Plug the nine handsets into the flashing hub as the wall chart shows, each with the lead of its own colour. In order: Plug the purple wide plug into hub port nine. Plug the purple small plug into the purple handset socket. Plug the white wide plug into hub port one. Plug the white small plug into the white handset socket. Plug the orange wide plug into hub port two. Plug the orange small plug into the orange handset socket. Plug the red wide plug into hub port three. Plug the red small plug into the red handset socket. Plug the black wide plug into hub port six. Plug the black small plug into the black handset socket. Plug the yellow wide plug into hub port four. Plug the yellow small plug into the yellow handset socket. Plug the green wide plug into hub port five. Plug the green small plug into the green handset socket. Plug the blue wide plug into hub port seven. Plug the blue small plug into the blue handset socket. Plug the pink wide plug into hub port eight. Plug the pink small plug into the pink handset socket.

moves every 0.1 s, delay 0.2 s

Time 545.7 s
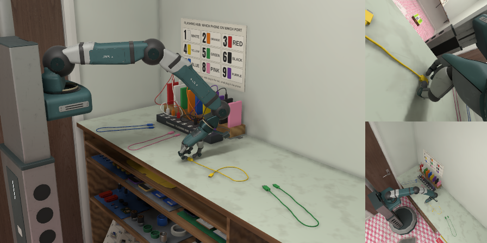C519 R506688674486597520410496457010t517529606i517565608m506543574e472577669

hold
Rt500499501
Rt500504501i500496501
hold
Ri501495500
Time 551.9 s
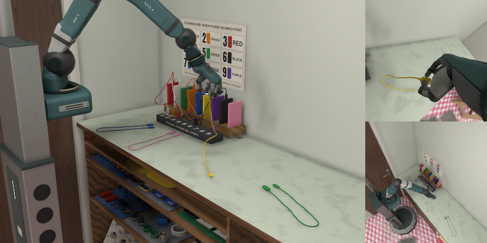C519 R524616660487596525591521465004t517533607i518559608m506545562e430509656

R508447495495492495500
R508447495495492495500
R508447495495492496500
R508447495495492496500
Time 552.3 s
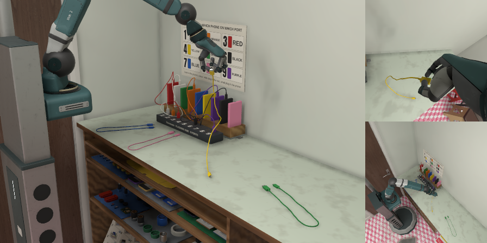C519 R528590657493599515597510476004t517533607i518559608m506545562e419504655

R508447495494493495500
R507450496494493495500
R507455496495493496500
R506462497496495497500
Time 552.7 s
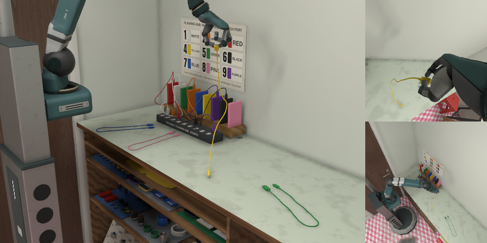C519 R531570655498600508599503486004t517533607i518559608m506545562e415502655

R505470497497496498500
R503480498497497498500
hold
hold
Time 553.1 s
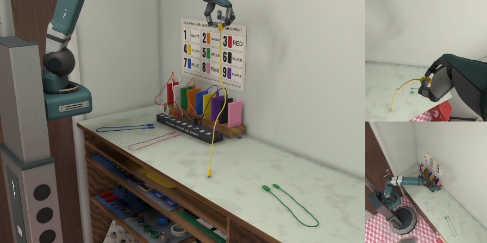C519 R533553653502600501600498494004t517533607i518559608m506545562e415502655

hold
hold
hold
R500500501
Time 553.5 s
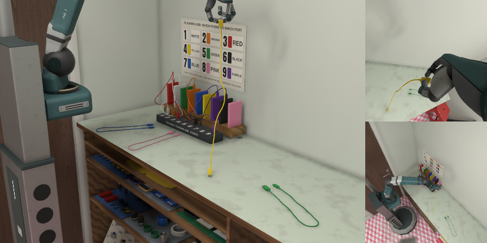C519 R534551653503600500600497495004t517533607i518559608m506545562e414502655

hold
hold
hold
hold
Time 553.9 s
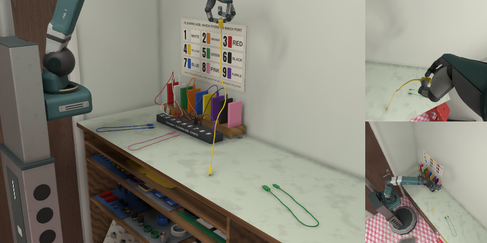C519 R534551653503600500600497495004t517533607i518559608m506545562e414502655

hold
hold
hold
hold
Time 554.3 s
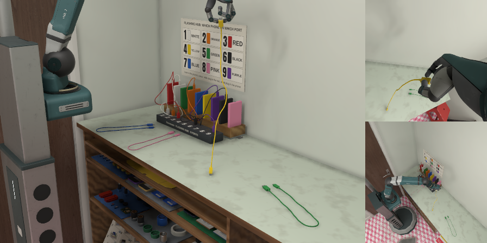C519 R534551653503600500600497495004t517533607i518559608m506545562e414502655

hold
hold
hold
R491505511500498500500
R482510523500495500500
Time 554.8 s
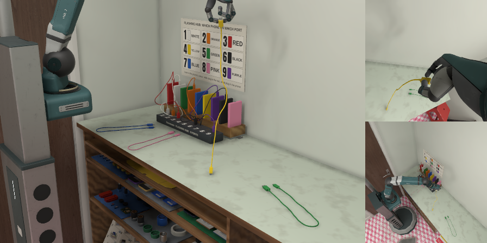C519 R534551653503600500600497495004t517533607i518559608m506545562e414502655

R476512531500494500500
R475512535500493500500t500505497
R474513537500492500500
R473513540500491501500t500506497i501495498
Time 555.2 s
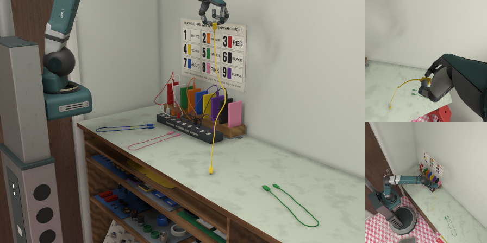C519 R527554661504600500600496501004t517533607i518560608m506545562e408500657

R472512542500491501500t500507496i501494497
R472512542501491500500i501493497
R472512542501490500500t501508496i502492496
R472512543500490501500t501509495
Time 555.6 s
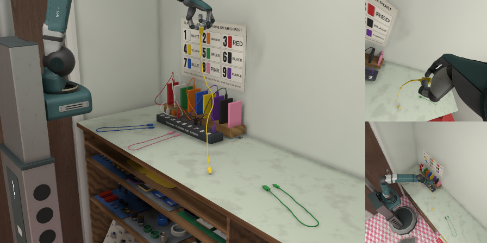C519 R514561679504600500599496515004t517533606i518560608m506545562e397498658

R473513543500490501500i502491495
R474515543501490500500t501510495
R475522540501491501500
R478530537502493501500
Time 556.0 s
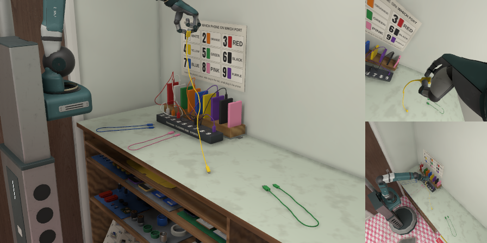C519 R504566694504600500596496528004t517533606i519560608m506545562e392498658

R484538531503496501500
R489544526504498501500
R492548522504500502500
R494549519504501502500
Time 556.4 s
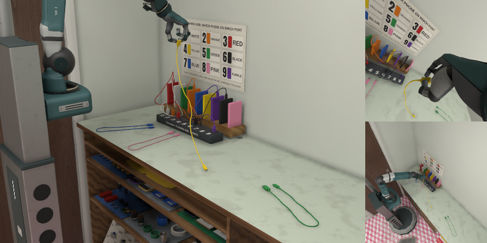C519 R495578708503600503592496538004t517533606i519560608m506545562e392498659

R497549516504502501500
R499550513505504501500
R503551509506506501500
R507551505507509501500
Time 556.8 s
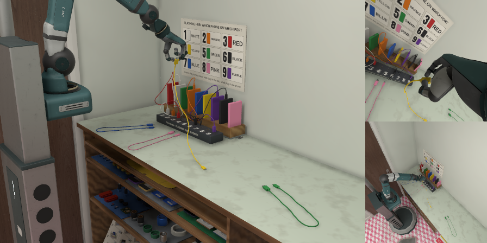C519 R493599716500600508593497537004t517533606i519560608m506545562e402499664

R511550501509511501500
R514550498509513501500
R516550496509513502500
R516550495509513501500
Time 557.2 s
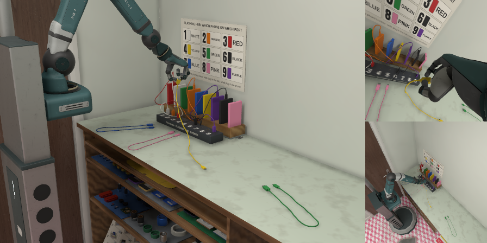C519 R495621719500598519597496525004t517533606i519560608m506545562e417505672

R516548493510513500500
R517545491510513500500
R518541489509512500500
R518538487508512499500
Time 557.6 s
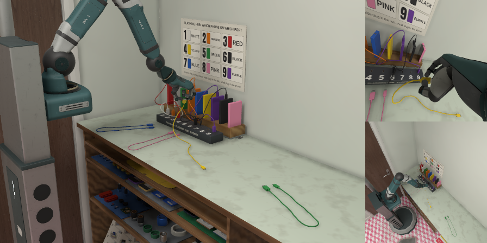C519 R502642718502595532600496506004t517533606i519560608m506545562e435516679

R518535484507511499500
R518533483507511499500
R517531483507511498500
R517530482507510498500
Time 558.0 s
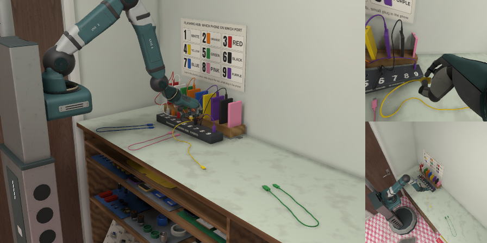C519 R509659714508590542599496488004t517533606i519560608m506545562e450530682

R516528483506509498500
R514525483505508498500
R512521483503506499500
R510518484502505499500t502507497i501493496
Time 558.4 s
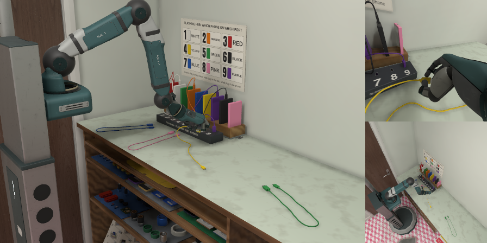C519 R517671708517585550596497473004t517533606i519560608m506545562e459544680

R508515485501504499500t501504499i500495498
R508514485501504500500t501504498
R508514486501504500500
R507513486500503500500
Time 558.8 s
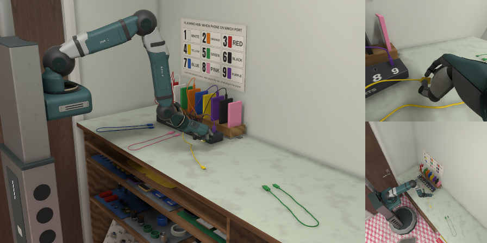C519 R521680702522583551594496465004t518533606i519560608m506545562e464553677

R506511487498501500500
R504510488495499501500
R504509489492496502500
R503507490490494503500
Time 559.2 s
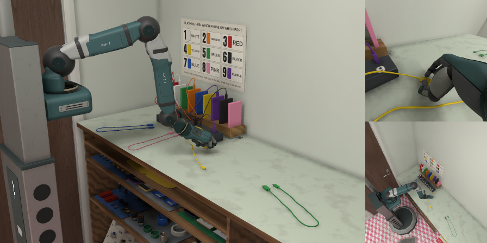C519 R525686696523584549592496462004t518533607i518559608m506545562e467559674

R502504493489492504500
R501501495487489503500
R501501496486488503500
R501502497487488503500
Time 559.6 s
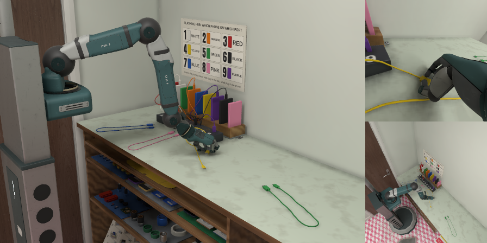C519 R526689692516590540595496470004t518533606i518559608m506545562e468558673

R501502497487487503500t500506498i501495497
R501502497488488503500t500505498i501496498
R501503498493492502500t499502499i500498499
R500502500t500499500i500501501
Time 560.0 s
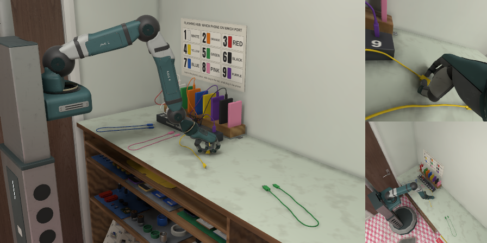C519 R526689690507597523599495490004t519533607i518559608m506545562e467556672

Rt499497501i499503501
Rt499495501i499506501
Rt499493501i499508500m500499505
R500500500t499497500i499505500m500499506
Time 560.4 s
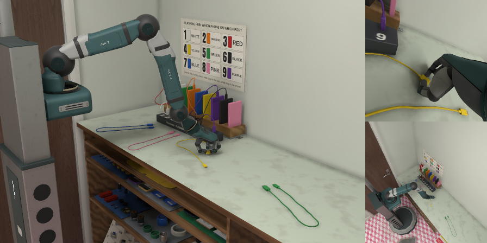C519 R526689689504598517600497497007t519531607i518561608m506545562e467556672

Rt499499499m500501507
Rm500500506
Rm500500505
Rm500499504
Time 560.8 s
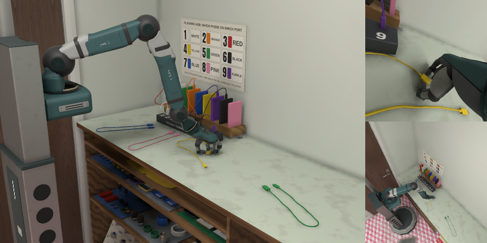C519 R526690689504598518600497497014t518526607i517567608m506544568e467556672

hold
hold
R501500501496494500500m500500501
R502501502492489500500
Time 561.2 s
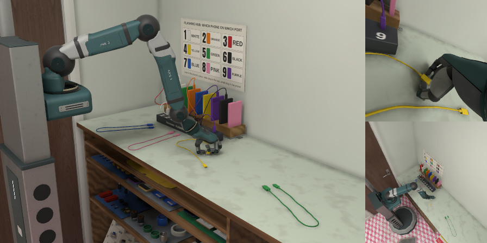C519 R526689689504598518600497497014t517527606i517567608m506544574e467556672

R502503501493491500500
R500504500496495500500
R499503500498497500500
hold
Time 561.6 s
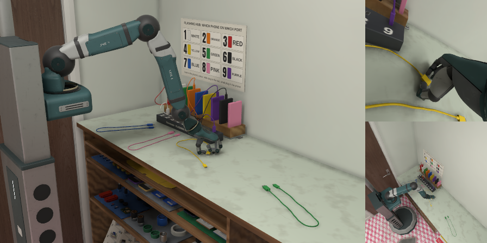C519 R526690689502600509600497508013t518527606i517567608m506544574e467556673

R500503500t499500501i500499500
Rt499504501i501495500
hold
Ri501495500
Ri501495500
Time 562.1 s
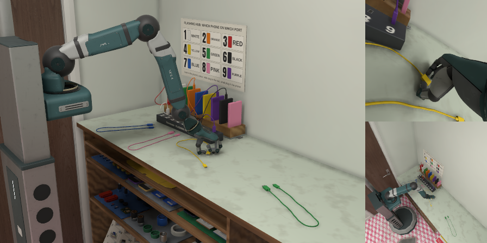C519 R526690689502600508599497510012t518527606i517566608m506544574e467556673

Rt500502501i500495500
Rt500502501i500497500
Rt500500499i500499499
Rt500502499i500498498m500500497
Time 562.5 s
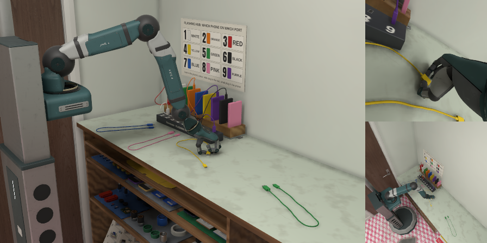C519 R526690689502600508599497510006t518530606i518560608m506544574e467556673

hold
R500502501t500503500i500496499m500500497
R500501501i501496499m500500497
R500500500
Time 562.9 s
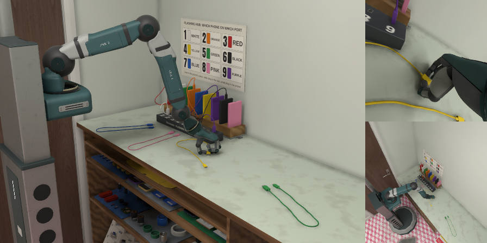C519 R526690689502600508599497510005t518531605i518560607m506544572e467556673

R500500500m500500497
R500498500
R500495500t500502499m500500497
hold
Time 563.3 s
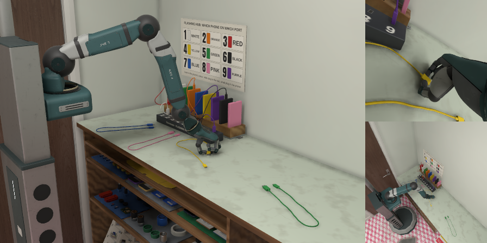C519 R526690689502600508599497510005t518532606i519560608m506544569e467556673

hold
Rm500501498
hold
R501498501t501503498i501495498
R503488504t501506496i501492496
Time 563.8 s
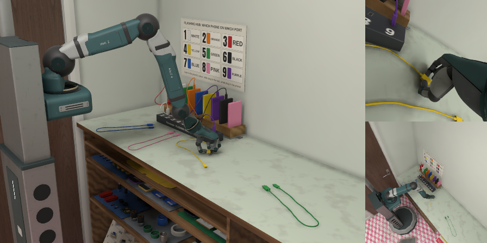C519 R526689689502600508599497510005t517532606i519560608m507544566e466555673

R505478508500498500500t501508496i501490495m500500499
R507475514498495499500t501508496
R510476519496491498500t501509495i502488494m500500499
R513482523494488498500m500500499
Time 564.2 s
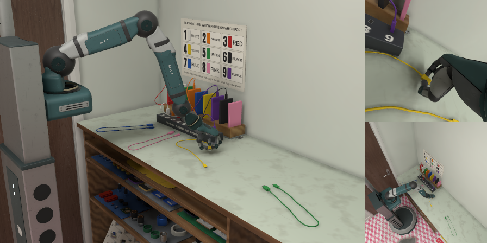C519 R528683692502600508599497512004t518533606i518560608m507545564e464549674

R513488525492486497500
R512492525492484496500
R510495525492484496500
R507498525492485496500
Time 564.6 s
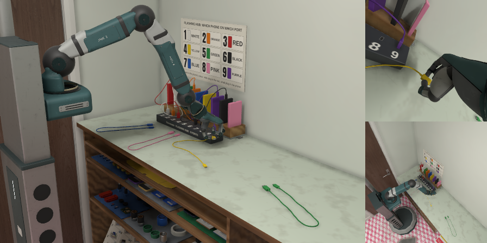C519 R533676701506600499595495531004t517533606i518559608m507545563e462548678

R505501524492485495500
R504503523492485495500
R503503521492486496500
R502502513495491497500
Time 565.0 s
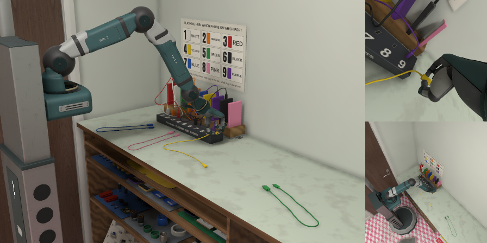C519 R536675710513599489586494550004t517533606i518559608m507545563e462550682

R500501505
hold
hold
hold
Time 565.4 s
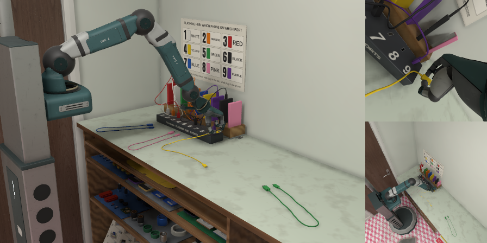C519 R537676715519597484578495562004t517533606i518559608m507545563e461552685

hold
R500500500
hold
R500501500
R500505500t501508496i502490495
R500511500
R500513500t501507497i502491496
R500512500
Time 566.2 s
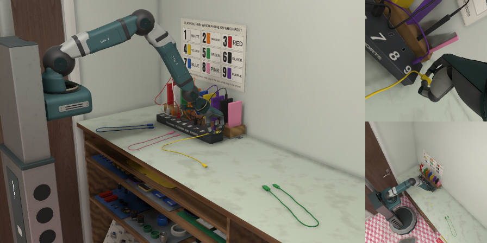C519 R537677715519597484579495562004t517533606i518559608m507545563e462553686

R500511500
R499511500t501506496i501492496
R499511500
R500509500
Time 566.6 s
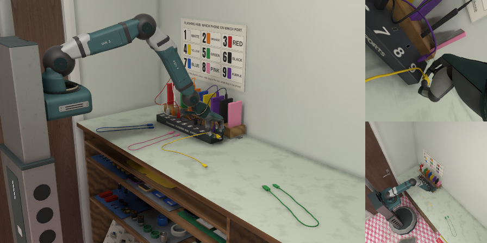C519 R537682716519597484579495561004t518533607i519559608m507545563e463558686

R500503499
R500496499t500506497
R500488499
R500482499
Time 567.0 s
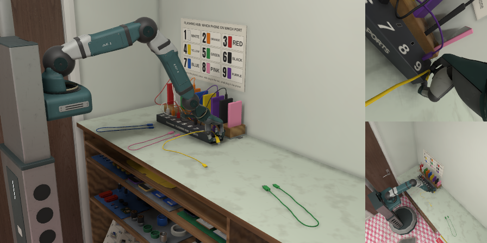C519 R537685715519597484579495562004t518533606i518559608m507545563e464559686

R501480499
R501482500
R501487500
hold
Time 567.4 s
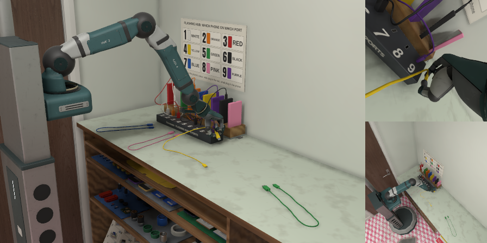C519 R537679715519597484579495562004t518533607i518559608m507545563e462554686

hold
hold
R490489499500500501500t501507496i502491496
R479478500501501501500t501509495i502490495
